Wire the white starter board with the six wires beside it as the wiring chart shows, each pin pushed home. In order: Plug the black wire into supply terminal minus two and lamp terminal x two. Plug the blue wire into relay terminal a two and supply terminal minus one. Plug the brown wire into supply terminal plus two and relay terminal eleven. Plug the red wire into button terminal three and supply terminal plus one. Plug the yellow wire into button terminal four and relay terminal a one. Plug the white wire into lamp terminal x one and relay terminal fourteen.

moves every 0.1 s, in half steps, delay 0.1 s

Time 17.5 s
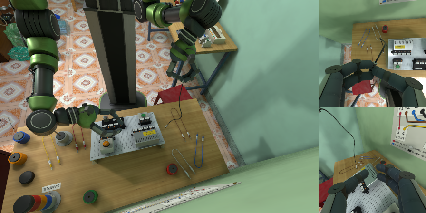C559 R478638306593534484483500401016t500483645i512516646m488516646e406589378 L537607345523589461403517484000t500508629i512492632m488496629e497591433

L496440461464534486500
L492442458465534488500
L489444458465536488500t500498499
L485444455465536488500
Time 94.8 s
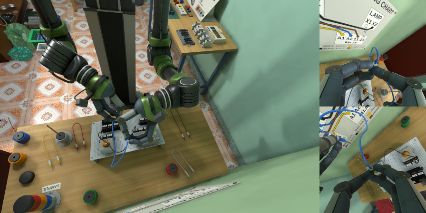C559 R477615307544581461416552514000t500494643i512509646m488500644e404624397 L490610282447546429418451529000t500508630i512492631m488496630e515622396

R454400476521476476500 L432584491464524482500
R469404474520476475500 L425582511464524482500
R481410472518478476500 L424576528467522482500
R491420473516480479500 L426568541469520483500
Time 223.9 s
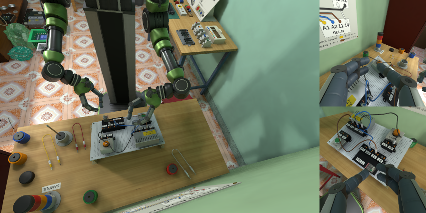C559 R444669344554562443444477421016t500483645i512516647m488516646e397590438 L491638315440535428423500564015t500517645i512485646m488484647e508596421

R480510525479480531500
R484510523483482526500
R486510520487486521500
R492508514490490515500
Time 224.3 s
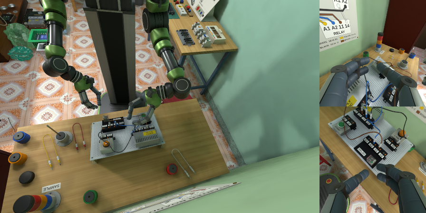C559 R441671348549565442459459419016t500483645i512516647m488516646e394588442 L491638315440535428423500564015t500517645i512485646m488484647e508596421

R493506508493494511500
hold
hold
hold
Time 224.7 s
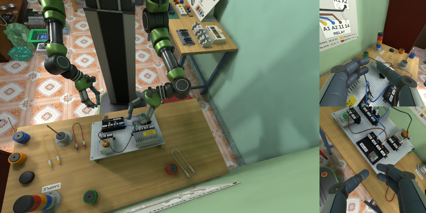C559 R440672350547566441466452419016t500483645i512516647m488516646e392588444 L491638315440535428423500564015t500517645i512485646m488484647e508596421

hold
Rt500497501i500503501m500503501
Rt500483505i500516504m500517504
Rt500463505i500534504m500537504
Rt500452501i500548500m500546501
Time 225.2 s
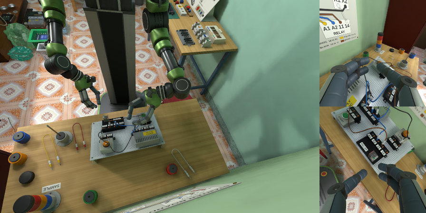C559 R440672350547566441466452419033t500475648i512524649m488524649e392588444 L491638315440535428423500564015t500517645i512485646m488484647e508596421

Rt500457496i500540497m500543496
Ri500529495
hold
hold
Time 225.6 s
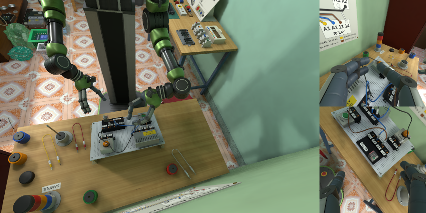C559 R440672350547566441466452419126t500427647i512570648m488571647e392588444 L491638315440535428423500564015t500517645i512485646m488484647e508596421

Ri500502499
R501498502498498501500t500508500i500492500m500492500
R503496501498494504500t500511500i500488500m500488500
R505490497494486510500t500511500i500489500m500489500
R509486492491480517500t500510499i500490499m500489499
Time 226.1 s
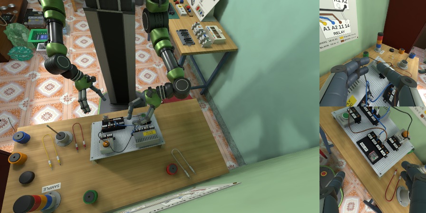C559 R440672350547566441467451419117t500432646i512567647m488566647e391588444 L491638315440535428423500564015t500517645i512485646m488484647e508596421

R511482487487474521500t500510499i500489499m500489499
R512480484485470525500t500510500i500489500m500489500
R508484479481468527500t500511500i500488500m500488499
R503490473478468529500t500512498i500487496m500487495
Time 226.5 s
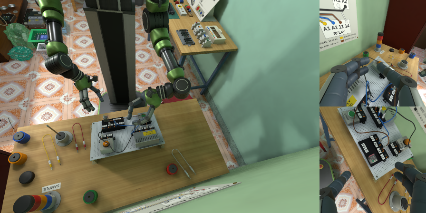C559 R442670348547568444484444419092t500444646i512553646m488553646e389588441 L491638315440535428423500564015t500517645i512485646m488484647e508596421

R497502467477470527500t500511495i500488493m500487491
R489516462475470529500t500512489i500487486m500486485
R483532455474470527500t500513486i500488488m500489489
R474546448476468526500t500512489i500489491m500490493
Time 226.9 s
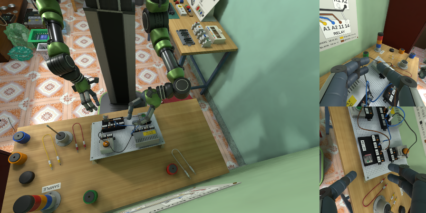C559 R442669343547568443508433426061t500459641i512537640m488536638e387590437 L491638315440535428423500564015t500517645i512485646m488484647e508596421

R468552445477468525500t500511493i500490496m500490498
R467550443479466524500t500510497i500491498m500488499
R470540445482464524500t500511499i500489500m500489500
R475526445487462526500t500505500i500495500m500495500
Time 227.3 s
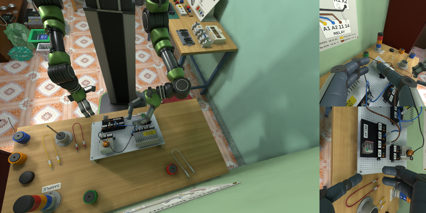C559 R437677334548567443531427439034t500473630i512525631m488523631e392592431 L491638315440535428423500564015t500517645i512485646m488484647e508596421

R481510444490462527500t500505500i500495500m500496500
R487496443493462527500t500502499i500498499m500498499
R494482441494464529500t500508496i500494497m500494497
R498470441493466532500t500502499i500499499m500498499
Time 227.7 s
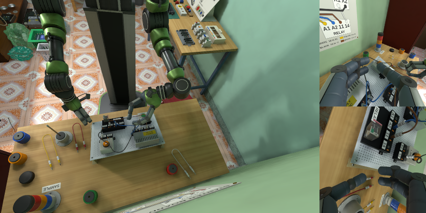C559 R433680325550570449553429453020t500480629i512518631m488517631e396595422 L491638315440535428423500564015t500517645i512485646m488484647e508596421

R502458441492466535500t500507497i500495498m500495498
R505448441492468535500t500499502i500501501m500502501
R510440441491470536500t500502500i500498500m500499500
R512434442491472536500t500497503i500502502m500503502
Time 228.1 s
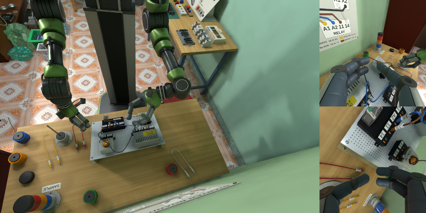C559 R433675315545578456573440468011t500486627i512514629m488513629e398596413 L491638315440535428423500564015t500517645i512485646m488484647e508596421

R513438444489474537500
R512444449487474538500
R507466457484474537500
R500496465485470534500
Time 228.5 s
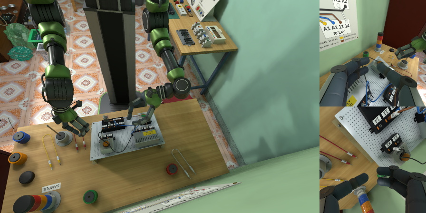C559 R435665305535584458588455484016t500483630i512516630m488515631e400596405 L491638315440535428423500564015t500517645i512485646m488484647e508596421

R489538481488468530500
R478576499492464526500
R471602514497466518500
R470610524500470512500
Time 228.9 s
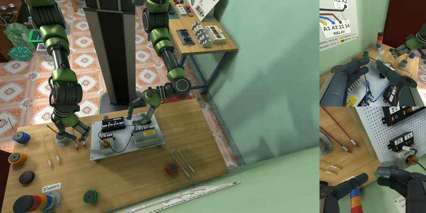C559 R434669301527587458596472504016t500483630i512516631m488515631e401596402 L492638315440535428423500564015t500517645i512485646m488484647e508596421

R474602527501478506500
R484588523502486503500
R488568516501492502500
R494548510
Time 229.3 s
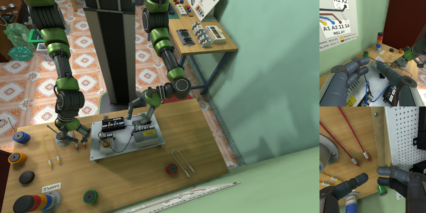C559 R430686305528588463596477518016t500483630i512516631m488515631e401596401 L491638315440535428423500564015t500517645i512485646m488484647e508596421

R497530506
R499514503
hold
hold
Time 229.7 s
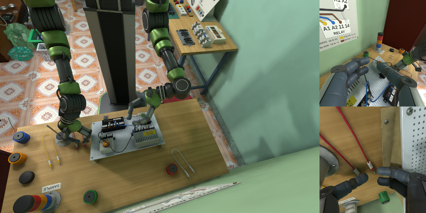C559 R429693306529589463595477519016t500483630i512516631m488515631e402596399 L491638315440535428423500564015t500517645i512485646m488484647e508596421

hold
R501502502
R500506500
R502510499
R499498503
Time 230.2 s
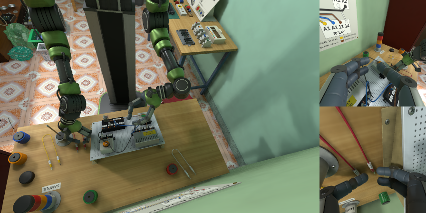C559 R429693306529588463595477519016t500483630i512516630m488515631e402596399 L491638315440535428423500564015t500517645i512485646m488484647e508596421

hold
hold
hold
hold
